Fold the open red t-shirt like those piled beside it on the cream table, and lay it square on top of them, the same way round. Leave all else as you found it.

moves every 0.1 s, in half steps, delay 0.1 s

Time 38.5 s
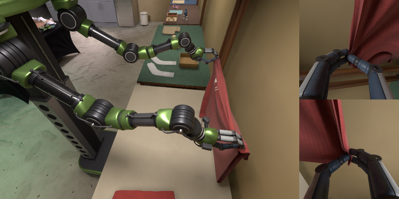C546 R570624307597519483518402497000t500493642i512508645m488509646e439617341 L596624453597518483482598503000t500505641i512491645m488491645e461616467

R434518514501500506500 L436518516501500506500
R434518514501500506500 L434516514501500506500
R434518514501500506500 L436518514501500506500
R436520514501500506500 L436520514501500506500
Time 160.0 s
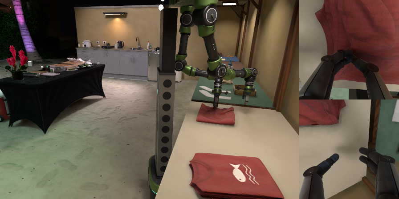C518 R697629643512591539527460588049t500466645i512533647m488533647e617561601 L639642648500600500471500404000t500502644i512499646m488499646e568567700

L498498496t500506501i500495500m500495500
L498500496t500513502i500488501m500488501
L496502496t500505501i500495501m500495501
L496502496t500512500i500488500m500488500
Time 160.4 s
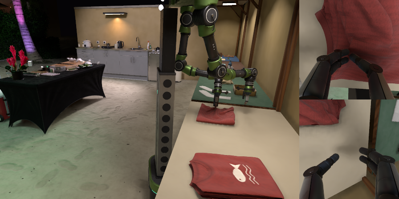C518 R697629643512591539527460588049t500466645i512533647m488533647e617561601 L639642648500600500471500404002t500510645i512492646m488492646e568568700

Lt500503500i500496500m500496500
L498500496t500510500i500490500m500490500
L498500496t500503500i500496500m500496500
L498502496t500511500i500489500m500489500
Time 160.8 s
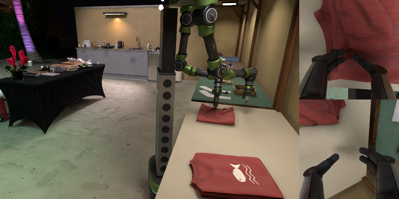C518 R697629643512591539527460588049t500466645i512533647m488533647e617561601 L639642647500600500471500404019t500519646i512483646m488483647e568568700

L496502496t500503500i500497500m500497500
L496502496t500510500i500490500m500490500
Li500492500m500492500
L498504498i500493500
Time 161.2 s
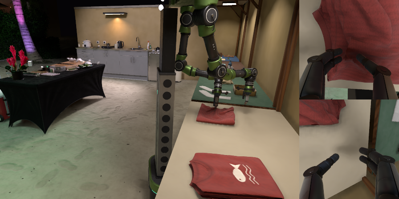C518 R697629643512591539527460588049t500466645i512533647m488533647e617561601 L639643647500600500471500404038t500529646i512473647m488473647e568568700

L498508498
L498514498
L498518498
L498522500
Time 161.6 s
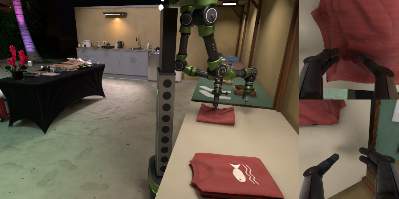C518 R697629643512591539527460588049t500466645i512533647m488533647e617561601 L639644646500600500471500404048t500533646i512468647m488468647e568568700

L498522500
L498520500
L498518500t500499500m500501500
L500512502t500496499i500503499m500503499
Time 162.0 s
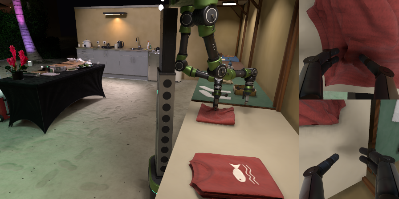C518 R697629643512591539527460588049t500466645i512533647m488533647e617561601 L638647646500600500471500404048t500533646i512468647m488468647e569568700

L500506504t500496500i500503500m500504500
L502502506t500495499i500503500
L500500508t500489498i500508499m500508499
L500498508t500497500i500504500m500504500
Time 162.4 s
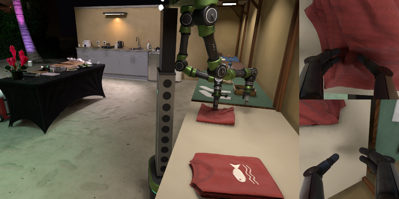C518 R697629643512591539527460588049t500466645i512533647m488533647e617561601 L639649647500600500471500404042t500529645i512471646m488471647e570568700

L500498508t500495499i500504499m500504499
L500498508t500500501i500501501m500502501
L502500508t500497500i500502500m500502500
L502500508t500491498i500507499m500508499
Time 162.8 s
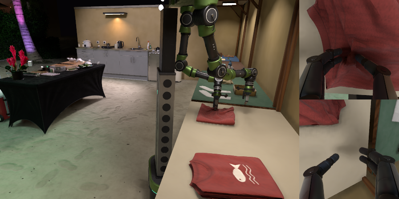C518 R697629643512591539527460588049t500466645i512533647m488533647e617561601 L639649648500600500471500404031t500523644i512475646m488476646e569568700

L502500508t500497500i500504500m500505500
Lt500498501i500504501
L500498506t500499502i500503501m500503501
L500498508i500504500m500504500
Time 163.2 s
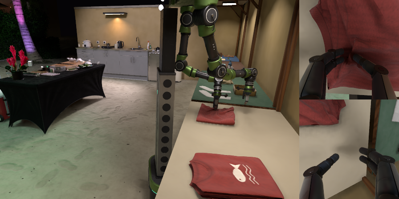C518 R697629643512591539527460588049t500466645i512533647m488533647e617561601 L640649650500600500471500404022t500519644i512480646m488481646e569568700

L500498508t500496500i500505500m500505500
L500500508t500496500i500505500m500505500
L500500508t500495500i500504500m500505500
L502500508t500496500i500505500m500504500
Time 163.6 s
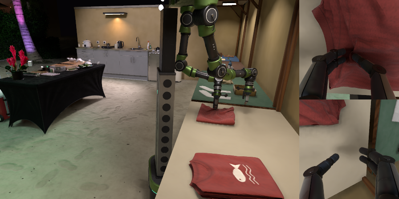C518 R697629643512591539527460588049t500466645i512533647m488533647e617561601 L640649651500600500471500404014t500516645i512484647m488485647e569568700

L502500508t500495498i500503499m500503499
L502498508t500489495i500509497m500509497
L500498508t500495500i500504500m500505500
Lt500499502m500503501
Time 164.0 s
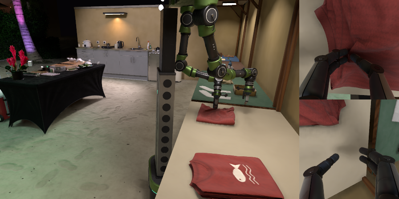C518 R697629643512591539527460588049t500466645i512533647m488533647e617561601 L640649652500600500471500404003t500510644i512489646m488490646e569568699

Lt500500502i500501501m500502501
Lt500497501i500503501m500504500
Lt500495500i500504500m500505500
Lt500495500i500504500m500505500
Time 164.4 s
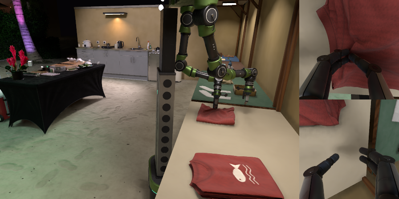C518 R697629643512591539527460588049t500466645i512533647m488533647e617561601 L640649653500600500471500404000t500507646i512493646m488494647e568568699

Lt500494499i500505500m500506499
Li500505500
Lt500491496i500505498m500509496
Lt500482490i500511494m500516492
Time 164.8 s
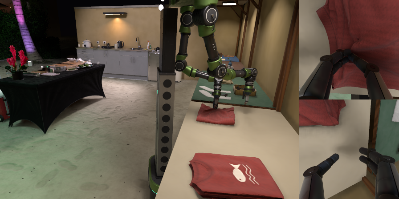C518 R697629643512591539527460588049t500466645i512533647m488533647e617561601 L640649653500600500471500404000t500506647i512496647m488494648e568568699

Lt500474484i500517490m500523488
hold
Lm500523488
hold
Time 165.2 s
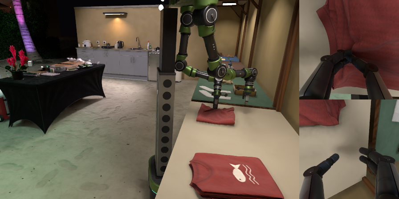C518 R697629643512591539527460588049t500466645i512533647m488533647e617561601 L640649653500600500471500404000t500500644i512498646m488499647e568568699

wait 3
L500500502
L500498504
L502498506
L502496508
L500496508
L500496508t500480488m500518490
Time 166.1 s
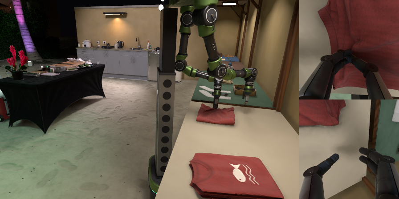C518 R697629643512591539527460588049t500466645i512533647m488533647e617561601 L641649654500600500471500404000t500501644i512498646m488498647e568568699

L500498508t500487492i500510494m500512493
L500498508t500498498i500502498m500503497
L502498508t500514501i500488501m500488500
L502498508t500507501i500495501m500495500
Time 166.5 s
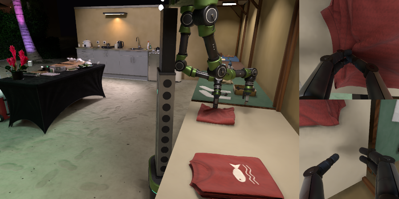C518 R697629643512591539527460588049t500466645i512533647m488533647e617561601 L641648655500600500471500404000t500502644i512498646m488498647e568568699

L502496506t500513501i500488501m500488500
L500496506t500505501i500495501m500495501
L500496506t500512500i500488500m500488500
L500496506t500510500i500490500m500490500
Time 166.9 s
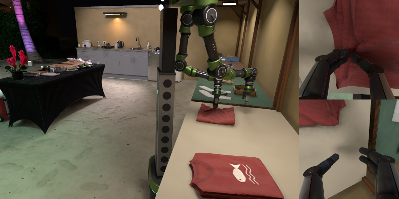C518 R697629643512591539527460588049t500466645i512533647m488533647e617561601 L642648656500600500471500404009t500513645i512488646m488488646e568568699

Lt500508500
hold
L498498502
hold
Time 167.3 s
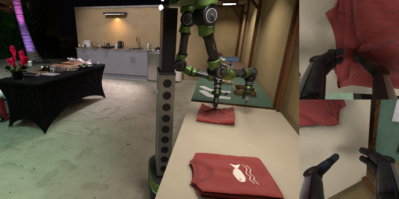C518 R697629643512591539527460588049t500466645i512533647m488533647e617561601 L642648657500600500471500404028t500523645i512478646m488478646e568568699

hold
L498500500
Lt500502500i500498500m500498500
R494498500498500500500 L498494500
R490500502496502500500t500499500i500501500 L500486502498500500500t500503500i500497500m500497500
R482502504490502498500 L498474504
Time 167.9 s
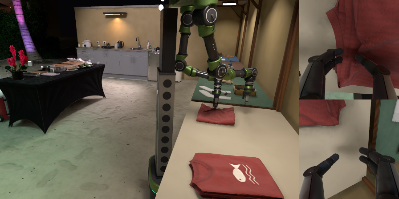C518 R696629643512592538527460588049t500466645i512533647m488533647e617561601 L642647657500600500471500404031t500524645i512477646m488477646e568568699

R476502506484502498500m500501500 L498466508496498500500t500503500i500497500m500497500
R470504510480502496500 L494462510494496500500
R468504510478504496500t500499500i500501500 L492462512494496502500t500503500i500497500m500497500
R464508512478504496500m500501500 L488464512492496500500
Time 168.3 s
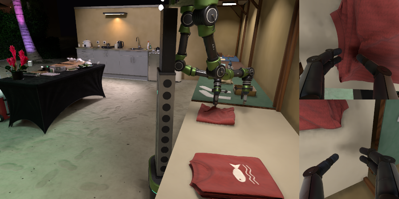C518 R693630644514594531527467590051t500466645i512533647m488533647e615561602 L641642658500600498472498404037t500527645i512474647m488474647e566567699

R464508510476504494500t500499500i500501500m500501500 L482468512492494500500t500503500i500497500m500497500
R464508510476504494500 L474472514490492498500i500498500
R464508510476502494500t500499500i500501500m500501500 L468474518490492498500t500503500i500497500m500497500
R462508510478502494500m500501500 L462476518488492496500i500498500m500498500
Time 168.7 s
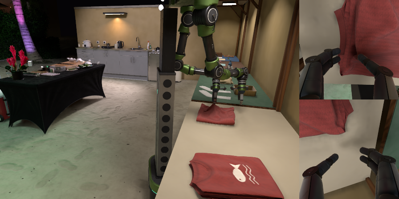C518 R688631646517597518529477593052t500465645i512534647m488534647e612562604 L639638660500600493475493403042t500530645i512471647m488471647e562567699

R462508512478502494500t500499500i500501500 L460480520488490494500t500502500i500497500m500497500
R462508512478502492500i500501500m500501500 L458486518488490494500i500498500m500498500
R464508512478502492500t500499500i500501500m500501500 L458492518490490494500t500502500i500497500m500497500
R462510512478502492500i500501500 L460496518490490494500t500502500i500498500m500498500
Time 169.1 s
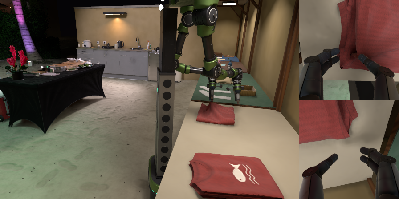C518 R683633647521598506529488595053t500464645i512535646m488535647e610562606 L633635663503599487479488403047t500532645i512468647m488468647e552564699

R462510510478502492500t500499500i500501500m500501500 L462500518488492496500t500503500i500497500m500497500
R462512510478500490500i500501500m500501500 L464504516488492496500i500498500m500498500
R462512510480500490500t500499500i500501500m500502500 L464508516488492496500t500503500i500497500m500497500
R464512510480500490500i500501500 L464512514488492494500i500498500m500498500
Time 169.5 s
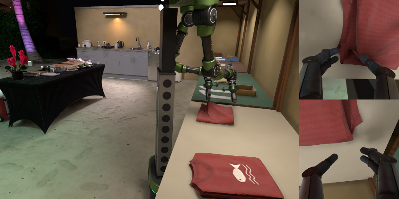C518 R677635649526597494529498596055t500463645i512535646m488535647e608562609 L627635666506598481484482403052t500535645i512466647m488466647e544562697

R466510510482500492500t500499500i500501500 L466512512490492494500t500503500i500497500m500497500
R472508508486500494500i500501500 L470512510492492496500t500502500
R476506506490500496500 L478510506494494496500
R486504502494500496500 L486506504
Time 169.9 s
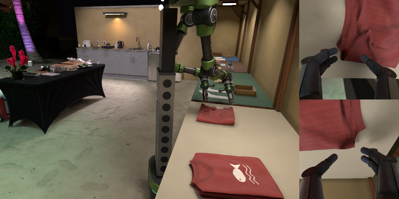C518 R672636650530594486529505595057t500463645i512536646m488537647e606561612 L623637668510597476487477404058t500538645i512463647m488463647e538559693

hold
hold
hold
hold
hold
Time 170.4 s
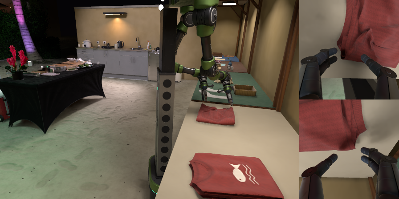C518 R671637650531594484529507595057t500463645i512536646m488537647e606561612 L622637668511596475488476404058t500538645i512463646m488463646e537558692

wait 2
R498500500 L498502498
R498502500500500502500 Lt500499500i500501500m500501500
R498506502 L496506500500500502500
R498510504500498504500t500501500i500499500m500499500 L496508500502498502500
R498512504 L496512500502498504500
R498514504498498504500 L498514500
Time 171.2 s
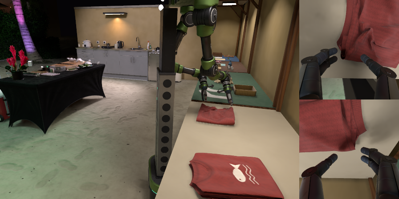C518 R671638651530594484529507595057t500463645i512536646m488537647e607561613 L621638668510596475488476404057t500537645i512464647m488464647e537559692

R496516504498500504500t500504500i500497500m500497500 L498516500502498504500t500496500i500503500m500503500
R496518504498500506500t500501500i500499500m500499500 L498518500t500499500i500501500m500501500
R496520504500500506500t500504500i500497500m500497500 L498520500504498504500t500496500i500503500m500503500
R498520504500498506500t500501500i500499500m500499500 L498520500t500499500i500501500m500501500
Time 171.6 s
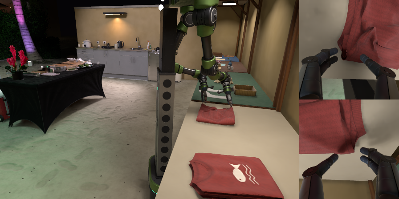C518 R671640651528594483528509595053t500465645i512535646m488535647e608560615 L621641668509597476490477403053t500535645i512465647m488465647e538559692

R498522502t500500501 L498522500504498504500
R498524502500498504500t500499500m500499500 L496522498
R498524502500498504500 L496524498504496504500i500501500m500501500
R498524502500500506500t500501500 L496524498t500499500
